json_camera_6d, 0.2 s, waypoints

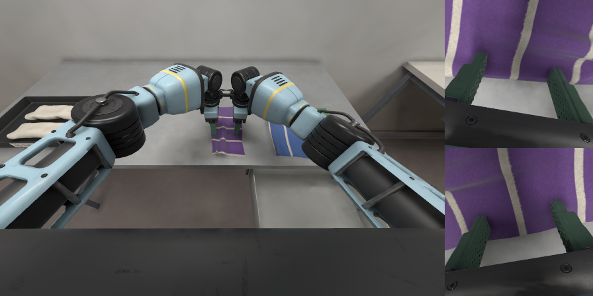R 58 -96 661, -7 57 82, 4 -82 58, 69. L -32 -97 662, 7 58 81, -3 81 -58, 69. Base. Head 0 55. Camera 1308, 0 -57 -82
{"right": {"position": [0.058, -0.096, 0.661], "rotation": [-0.997, -0.071, -0.038, 0.036, -0.817, 0.575], "gripper": 0.069}, "left": {"position": [-0.032, -0.097, 0.662], "rotation": [0.997, -0.013, -0.075, -0.033, 0.815, -0.579], "gripper": 0.069}, "base": [0.000, 0.000, 0.000], "head": [-0.001, 0.960]}

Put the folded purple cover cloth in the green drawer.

{"right": {"position": [0.058, -0.094, 0.665], "rotation": [-0.997, -0.071, -0.038, 0.036, -0.817, 0.575], "gripper": 0.069}, "left": {"position": [-0.032, -0.095, 0.665], "rotation": [0.997, -0.013, -0.074, -0.032, 0.815, -0.579], "gripper": 0.069}, "base": [0.000, 0.000, 0.000], "head": [0.000, 0.959]}
